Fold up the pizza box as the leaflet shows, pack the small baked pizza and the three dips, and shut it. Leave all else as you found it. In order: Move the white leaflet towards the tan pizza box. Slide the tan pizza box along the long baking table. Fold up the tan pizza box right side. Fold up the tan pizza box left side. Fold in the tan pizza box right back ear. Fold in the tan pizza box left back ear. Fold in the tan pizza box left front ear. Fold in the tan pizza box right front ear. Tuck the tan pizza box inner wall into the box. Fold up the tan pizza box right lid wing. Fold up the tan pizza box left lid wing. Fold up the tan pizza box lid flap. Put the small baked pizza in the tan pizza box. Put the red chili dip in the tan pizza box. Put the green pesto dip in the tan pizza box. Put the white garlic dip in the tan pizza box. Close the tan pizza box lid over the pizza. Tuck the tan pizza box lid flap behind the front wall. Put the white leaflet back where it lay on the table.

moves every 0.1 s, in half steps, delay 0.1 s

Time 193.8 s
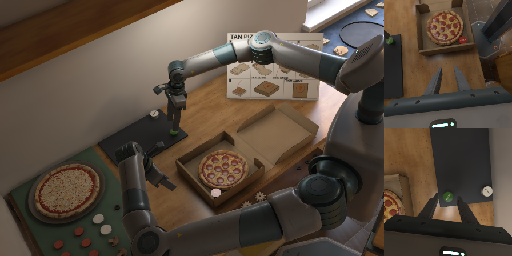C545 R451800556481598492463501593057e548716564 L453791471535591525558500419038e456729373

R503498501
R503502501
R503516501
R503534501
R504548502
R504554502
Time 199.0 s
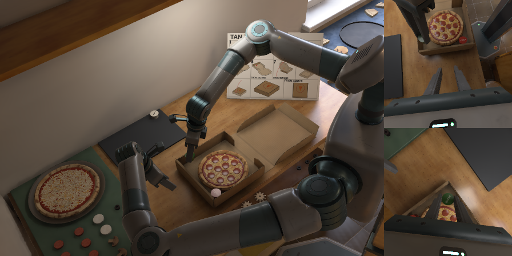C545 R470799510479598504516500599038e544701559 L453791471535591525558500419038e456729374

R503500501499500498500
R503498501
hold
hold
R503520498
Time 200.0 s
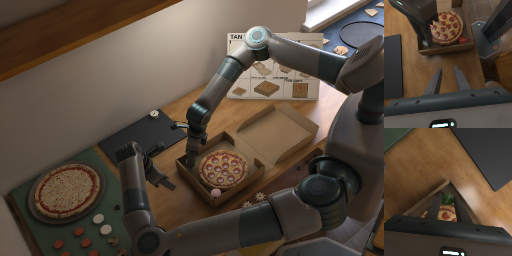C545 R470809509480598503516500599038e542707557 L453791471535591525558500419038e456729373

R503530501
R503514501501502502506
hold
hold
hold
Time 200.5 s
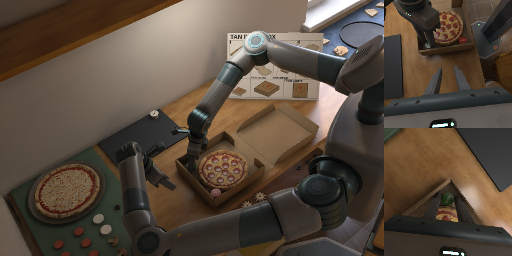C545 R470814509480598504517500599044e542711557 L453791471535591525558500419038e456729373

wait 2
R504480499
R503460501
R503432501
R501414504500500500506e510444508
R492404517501502504500
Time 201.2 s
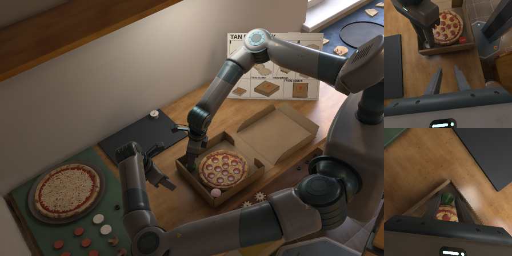C545 R470810509480598504517500599044e542708557 L453791471535591525558500419038e456729373

R481408537503506508500
R465434570506514513500
R451464598510518518500
R442490614510522522500
R437504622511524524503
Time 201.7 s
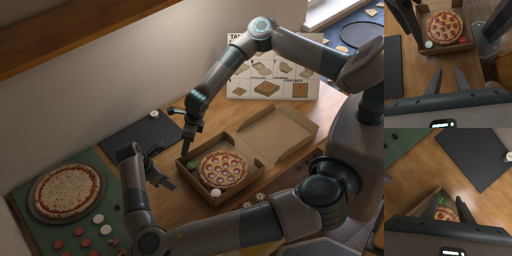C545 R465795518474596508522498597050e546699560 L453791471535591525558500419038e456730373

R437508625511524524500e509522513
R437508625512524525500e507522510
R437508625512524525500
R437510625512524525500
R438510626512524525500
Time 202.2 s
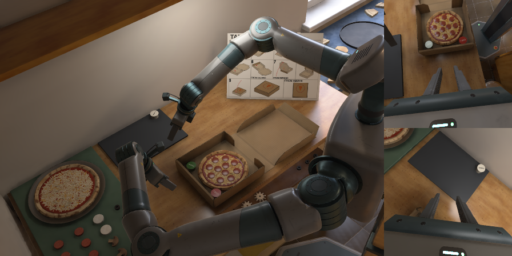C545 R452796542462590520538496592053e548702564 L453791471535591525558500419038e456729373

R438508626512524525503
R438508626512524525500
R438506626512524525500e483546482
R437508625513524527500
R439506621512522525500
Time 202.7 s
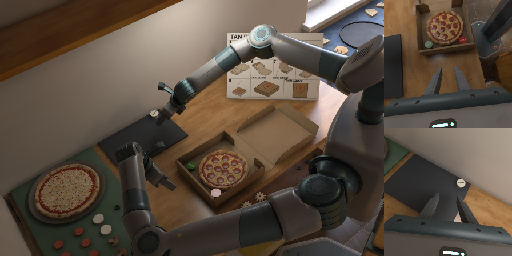C545 R439798566453582533554497584056e547710563 L453791471535591525558500419038e456729373

R449506607511520524500
R458504588511516519500
R476502557
R487500528504506507500
R498498511
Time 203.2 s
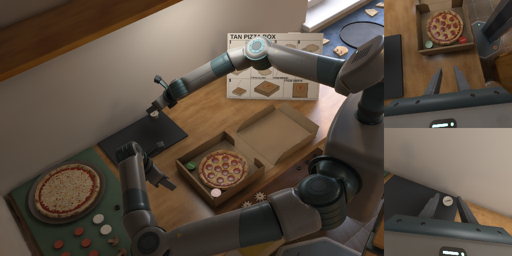C545 R428800586447572545564499577056e544719559 L453791471535591525558500419038e456729373

hold
hold
hold
R502516499
R502534499
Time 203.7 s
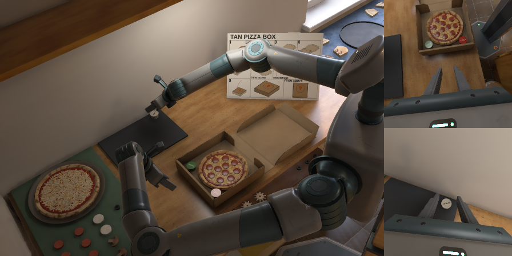C545 R427800588447571546565500576056e543720558 L453791471535591525558500419038e456729373

R503550498
R503554498
R503548498
R504540499
hold
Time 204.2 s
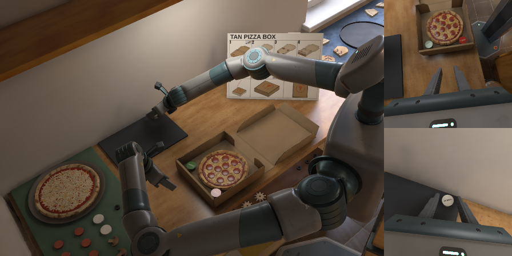C545 R427810587447571546565499576056e542726555 L453791471535591525558500419038e456729373

hold
R504502499
hold
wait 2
R504498499501500502497
hold
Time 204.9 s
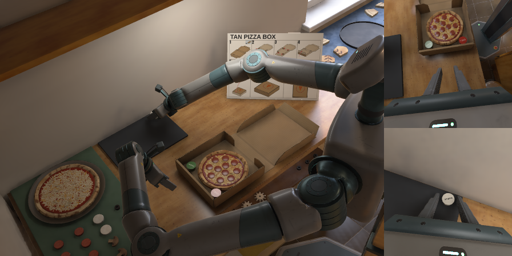C545 R427812587447571546565500576056e541729554 L453791471535591525558500419038e456729373

hold
R504498499500500500497
hold
R503496498500500500497
hold
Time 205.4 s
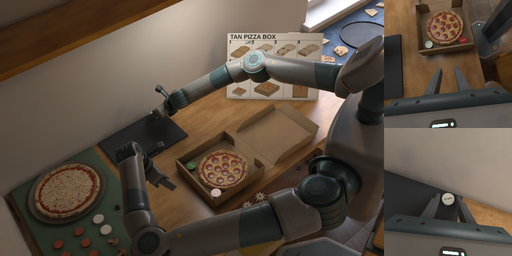C545 R427812588447571546565499576050e541729554 L453791471535591525558500419038e456729373

R504496499498500501497
hold
R504498499500500500497
R504498499
R504498499500500500497
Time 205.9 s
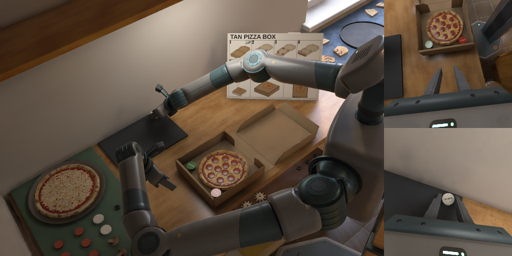C545 R427812587446571546565500576041e542729554 L453791471535591525558500419038e456729373

hold
R504498499500500500497
hold
R504498499500500500497
R504492499
R504482499
R508456497500502500500
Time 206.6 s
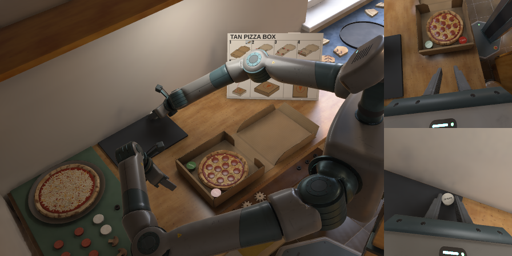C545 R427812587447571546565500576038e542729554 L453791471535591525558500419038e456729373

R518418490500506500500e507440522
R543406474500514500500e515422533
R575418454500528500500e520418533
R605448434500538500500e518438527
R622472423500546500500e509456513
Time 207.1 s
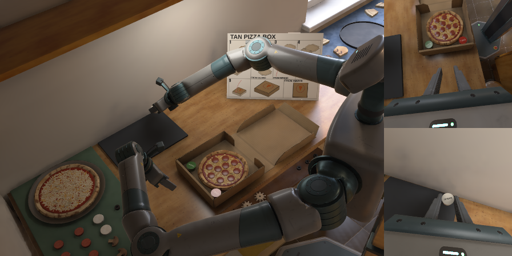C545 R432799584450571549570500572038e544717559 L453791471535591525558500419038e456729373

R630484417500550500500e501470504
R633492415500552500500e494482494
R635492414500552500500e489488488 Le499500506
R637494413501552497500e485496481 Le499498506
R637492413501552497500e481502479
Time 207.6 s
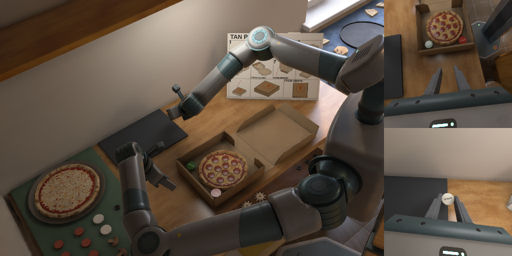C545 R456796568467571563589501546038e546710562 L453791471535591525558500419038e456729373

R635492411501552497500e480510477
R637494410501552497500e479514476
R636496408501552497500e478522474 Le499504506
R636496408502552499500e474510469
R636496408502552499500e467486457 Le499500506
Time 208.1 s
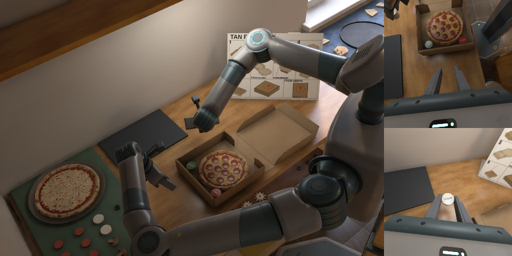C545 R482795551490571570599500514038e543710558 L453791471535591525558500419038e456729373

R621506418502546499500e466480453 Le499498506
R595522436501538497500e472498461
R562530460e480516475 Le501506504
R536526478499514498500e490520485
hold
